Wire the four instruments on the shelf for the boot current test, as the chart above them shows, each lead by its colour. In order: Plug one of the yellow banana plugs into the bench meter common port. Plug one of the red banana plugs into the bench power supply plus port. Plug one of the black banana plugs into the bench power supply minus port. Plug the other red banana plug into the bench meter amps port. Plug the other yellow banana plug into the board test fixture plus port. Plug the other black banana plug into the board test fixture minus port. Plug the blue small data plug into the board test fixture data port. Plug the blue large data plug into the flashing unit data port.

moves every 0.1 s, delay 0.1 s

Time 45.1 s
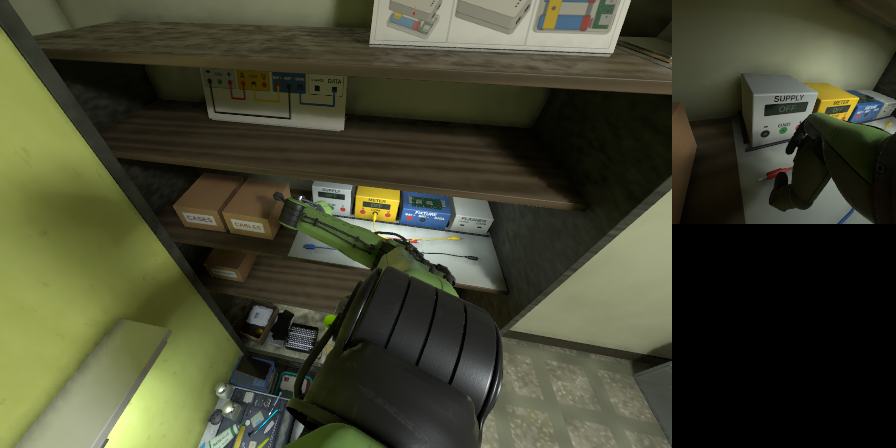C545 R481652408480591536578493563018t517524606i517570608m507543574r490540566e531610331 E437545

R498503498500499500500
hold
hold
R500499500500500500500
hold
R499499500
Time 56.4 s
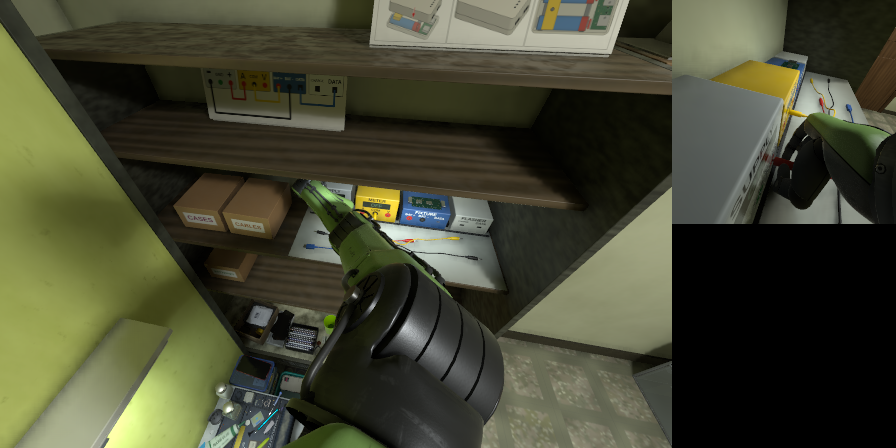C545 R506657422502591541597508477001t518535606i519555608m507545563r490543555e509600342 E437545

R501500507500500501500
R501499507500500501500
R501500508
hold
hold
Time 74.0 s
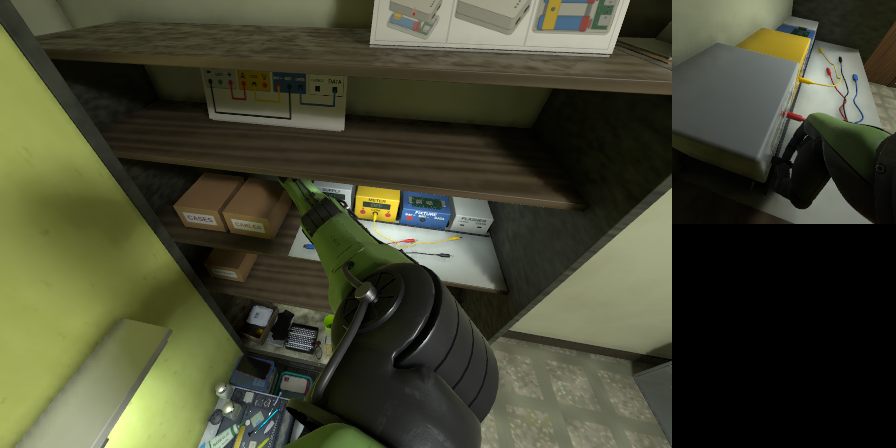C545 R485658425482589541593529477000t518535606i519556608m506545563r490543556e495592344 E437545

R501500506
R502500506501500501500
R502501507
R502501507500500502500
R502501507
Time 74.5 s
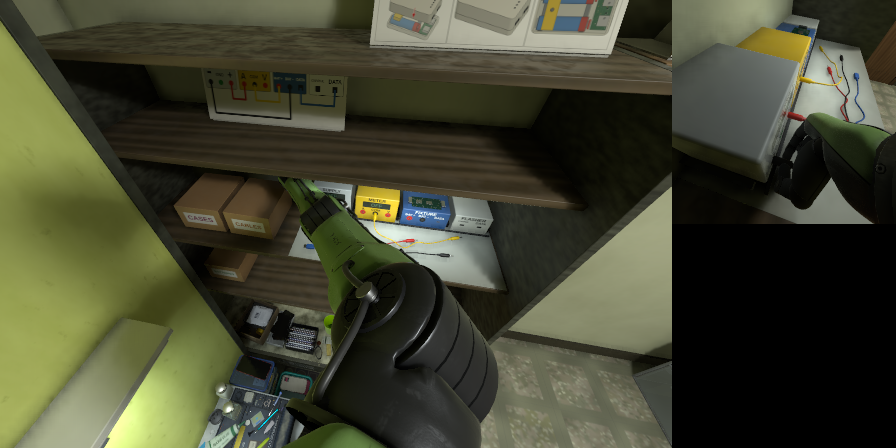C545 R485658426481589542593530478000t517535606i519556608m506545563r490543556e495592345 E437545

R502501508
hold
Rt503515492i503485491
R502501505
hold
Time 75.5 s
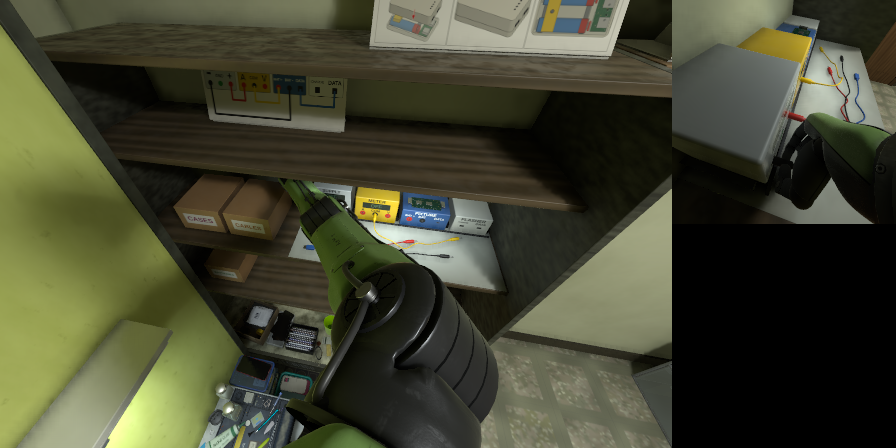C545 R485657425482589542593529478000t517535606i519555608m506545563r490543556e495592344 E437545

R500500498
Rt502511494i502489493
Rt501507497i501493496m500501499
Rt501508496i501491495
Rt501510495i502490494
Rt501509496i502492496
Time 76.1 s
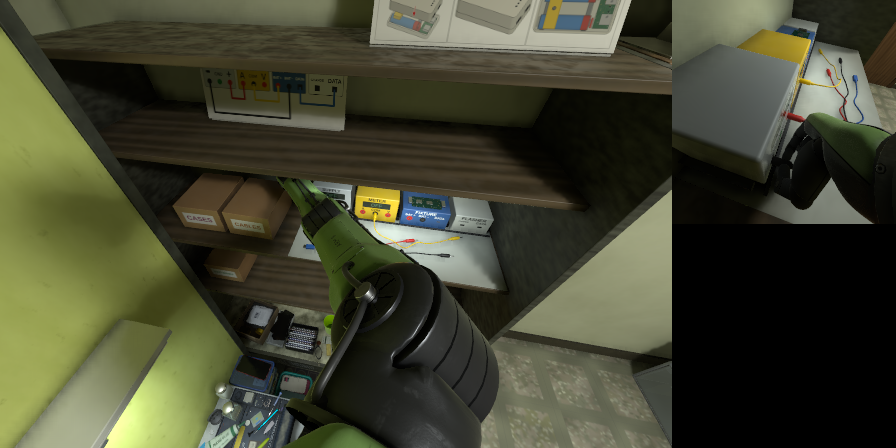C545 R485657425483589541593528478001t517535606i519555608m506546562r490543556e496593343 E437545

Rt500503499i500497499
Rt500499500i500501500
Rt500498500i499502500
Rt500496500i500503499
Rt500496500i500504500
Rt500491501i499510499m500499505r500498504
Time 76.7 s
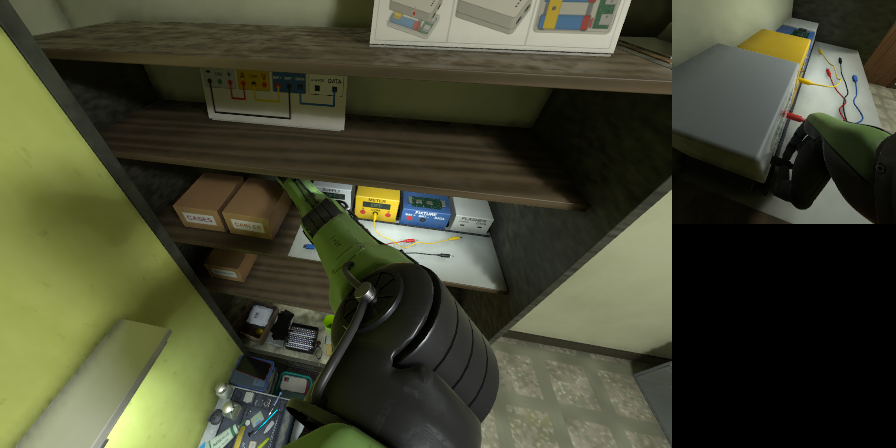C545 R484658425483589541593528478006t517531606i518558608m506546562r490543556e495593343 E437545

Rt500496500i499508500m500498507r500497506
Rt500499500m500500507r500497507
Rm500500506r500499506
Rm500499505r500500504
R501499500m500499504
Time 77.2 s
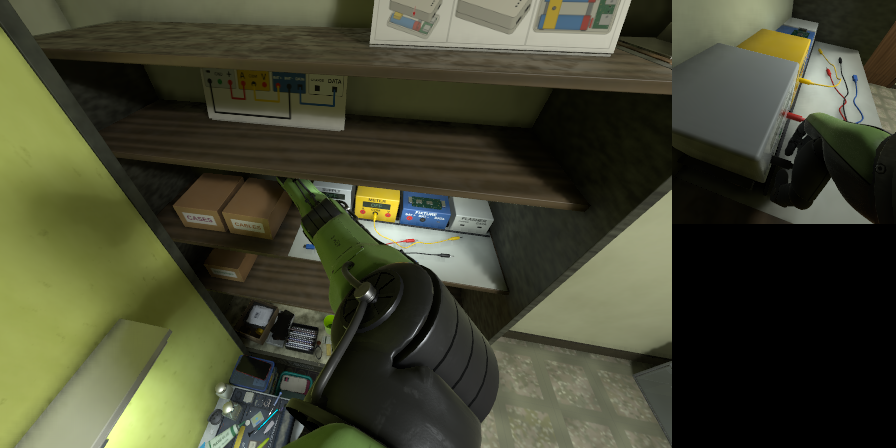C545 R484658425483589541593528478013t517527607i517567608m506544572r490540565e495593343 E437545

R501498500501500499500r500500501
R500496499502500499500r500500501
R500496498502500498500
R500496497502500498500
R499495496503500498500t500497500i500503500
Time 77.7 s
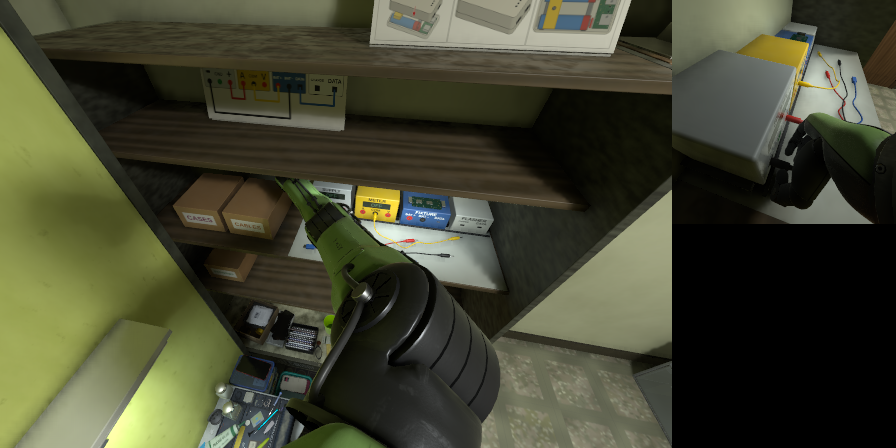C545 R485656424485589544594527479013t517527607i517567608m506544574r490540566e497595342 E437545

R498492494502500498500
R500489492502501497500
R509488490504504496500
R520489487505508494500t500499500
R529494483506511492500
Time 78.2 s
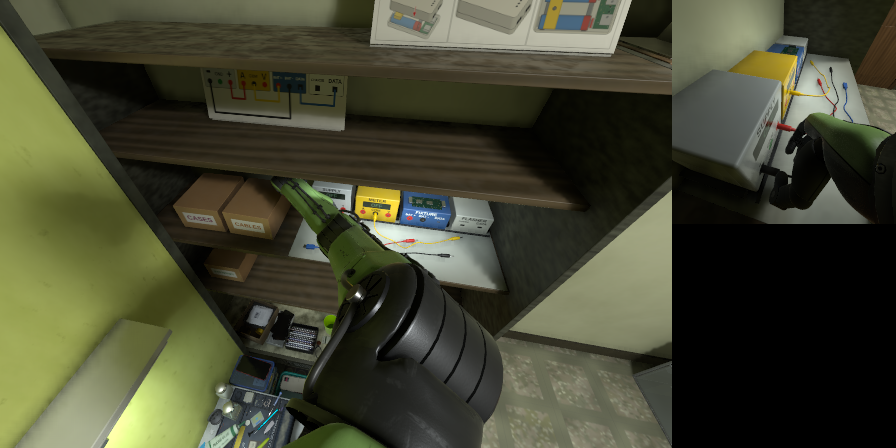C545 R489650420495586551594521474017t517525607i517570608m506544574r490540566e506602340 E437545

R534499480507513492500
R533503476507514492500
R529503474505514492500
R521502477503512493500
R514501484502509496500
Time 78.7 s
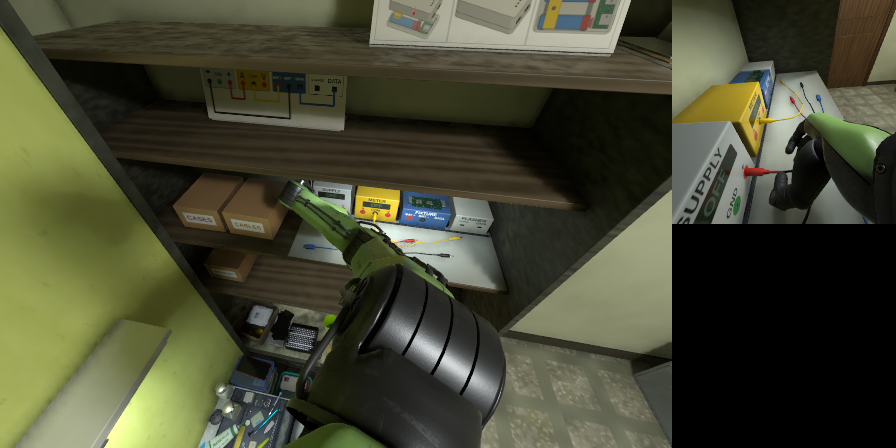C545 R505651408520579558588511454018t517524607i517570608m506544574r490540566e518608336 E437545

R507500491501505498500
R502500497500502499500
hold
hold
B500500499
B500500490
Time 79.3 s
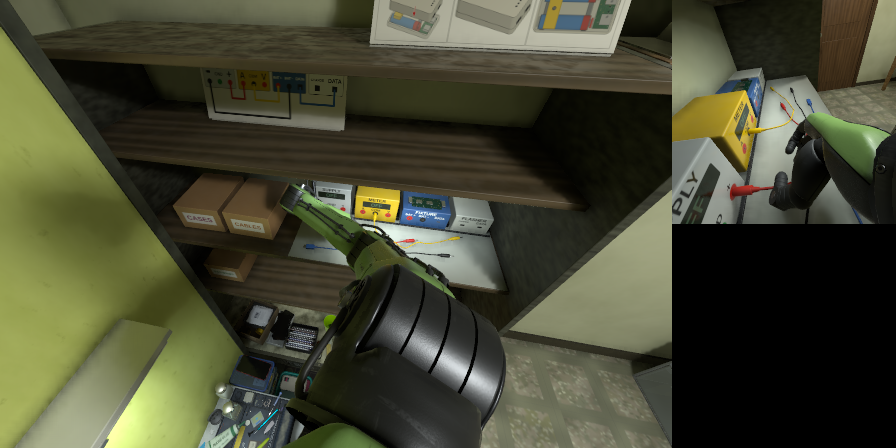C545 R507651405524578558586510450018t517524607i517570608m506544574r490540566e519608335 E437545

B500500474
R501500500 B500500456
R502500500 B500500444
R502500500 B500500439
R501500500 B500500441
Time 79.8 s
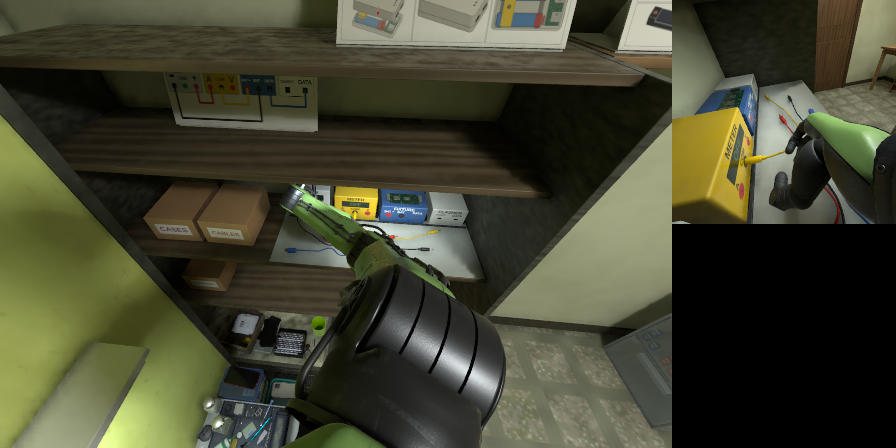C545 R507651405525578557586510450018t517524607i517570608m506544574r490540566e519608335 E437545

B500500449
B500500464
B500500482
R498499499
R497499499
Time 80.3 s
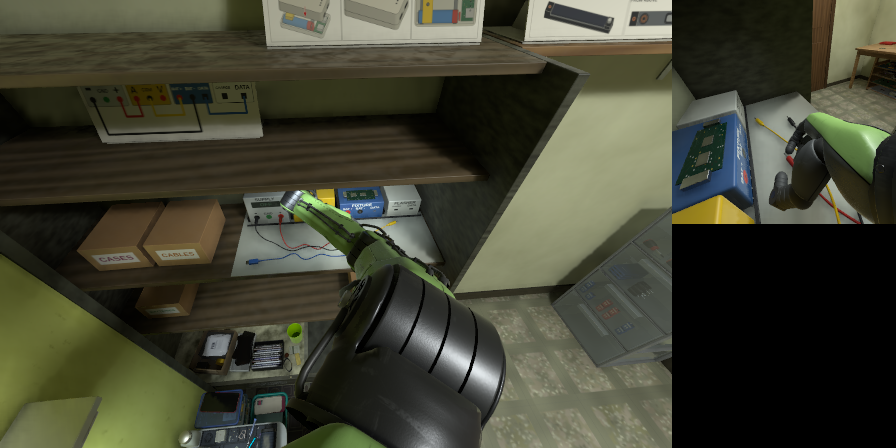C545 R507651406524578558586510450018t517524607i517570608m506544574r490540566e518608335 E437545

hold
hold
R501500500
hold
hold
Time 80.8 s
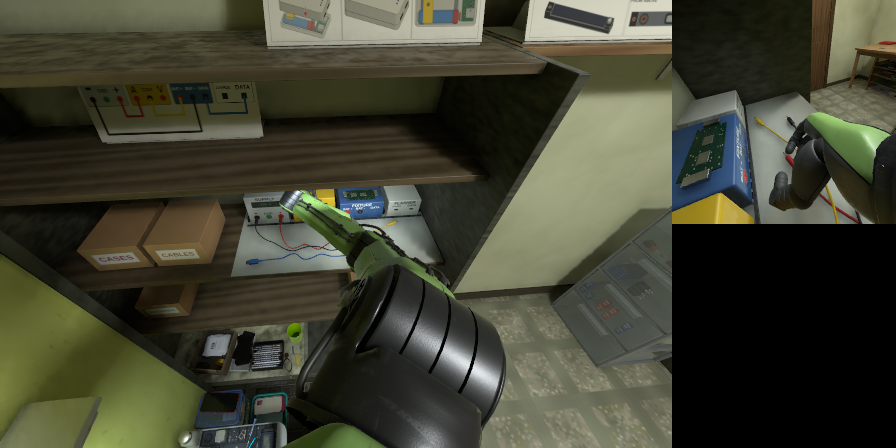C545 R507651405524578558586510450018t517524607i517570608m506544574r490540566e519608335 E437545

hold
R500503500e500503500
R500509500e500509500
R500513500e500513500
R499512500e500512500
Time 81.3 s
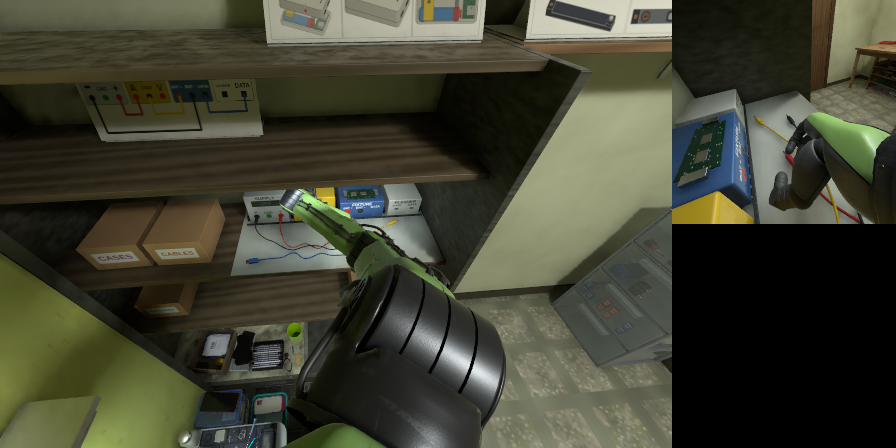C545 R507651406524578558586510450018t517524607i517570608m506544574r490540566e519608335 E437545

hold
hold
hold
hold
hold
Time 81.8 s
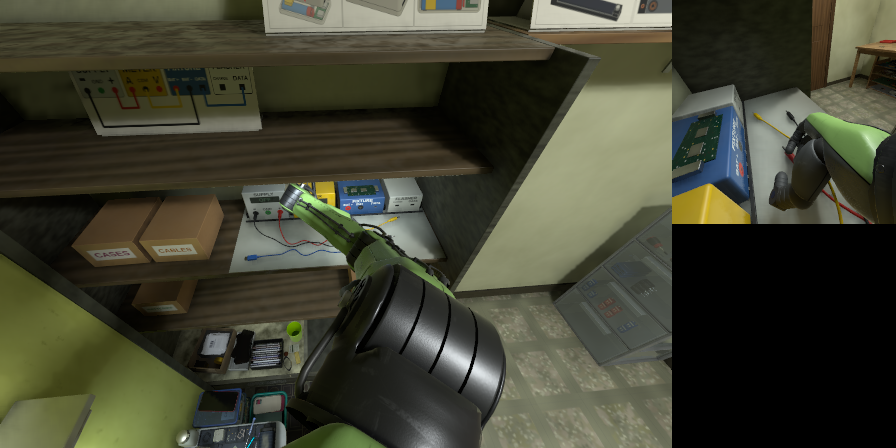C545 R507650406524578558586510450018t517524607i517570608m506544574r490540566e519608335 E437545

R499495506501496500500
R499489513502492501500
R498485516502489500500
R497485514501489500500
R497496503500498501500
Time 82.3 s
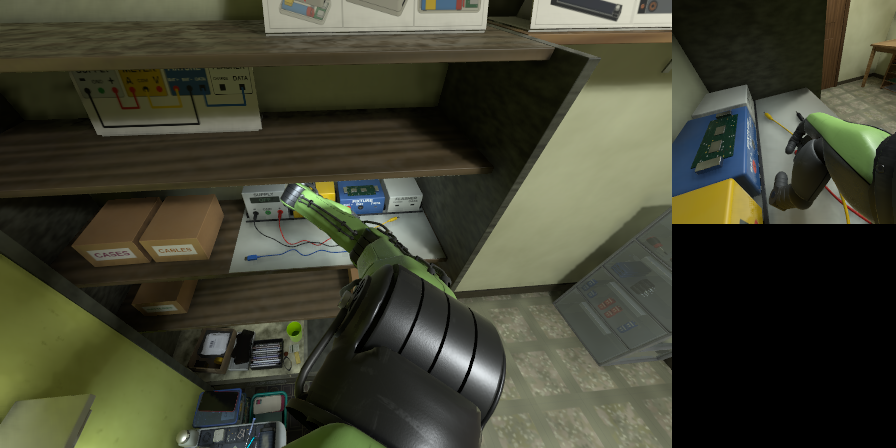C545 R506647410518577561591511459018t517524607i517570608m506544574r490540566e521606336 E437545

R499509491499508501500
R500514486499511501500
R501512486499509500500
R501508490499505499500
R501504494499503500500
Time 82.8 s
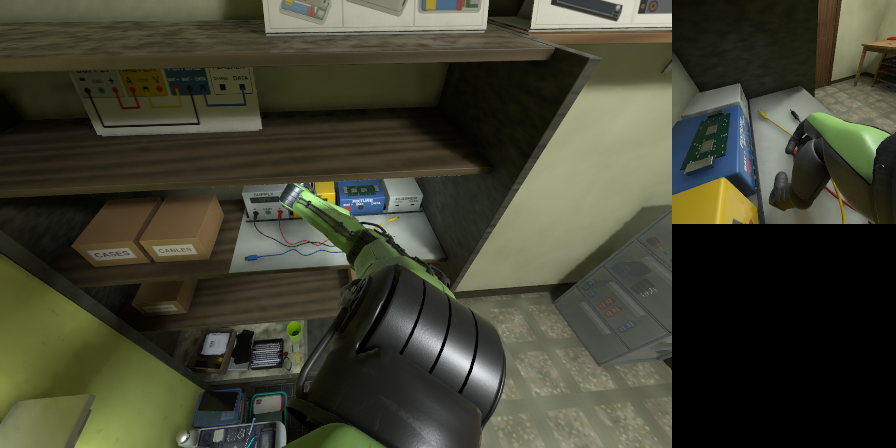C545 R506649407522578559587511452018t517524607i517570608m506544574r490540566e519607336 E437545

hold
hold
R499500500
hold
hold
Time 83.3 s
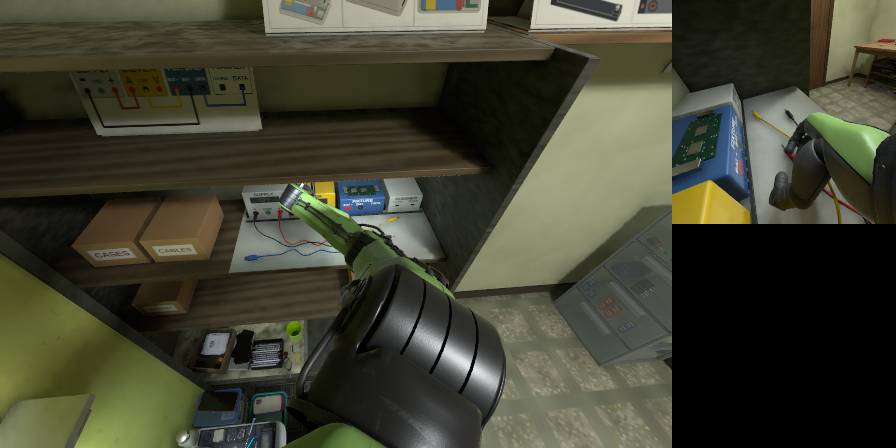C545 R506651405524578557585511449018t517524607i517570608m506544574r490540566e518608335 E437545

hold
R506503497499500498500t500502499i500498499
R512507495498500496500t500505499i500496499m500500498r500500498
R515510494498501496500t500502500i500499500m500500501r500499500
R514510494497502497500t500503499i500497499m500500499r500500499
R508509496496503498500t500499501i500501501m500500501r500500501
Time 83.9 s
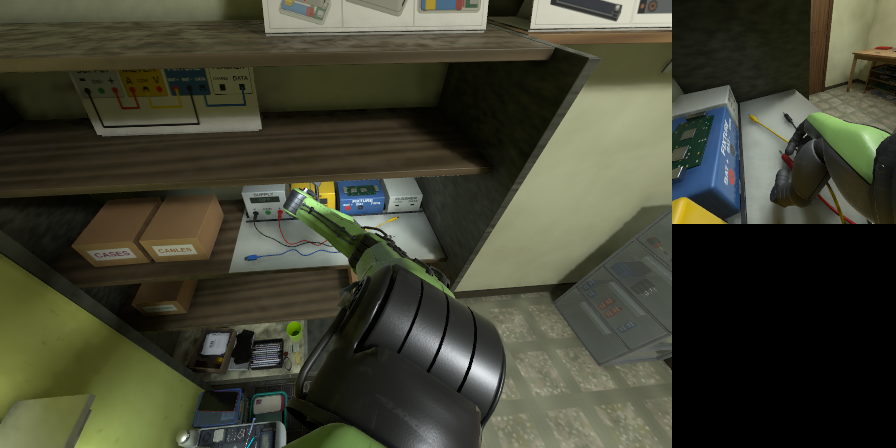C545 R512655403529579554585505448013t517527606i517567607m506544574r490540565e520609334 E437545

R502507498495504500500
R499505498495503500500t500498501m500500501
R500504497496502500500t500499500
R500504497497501500500
R500503498498500500500
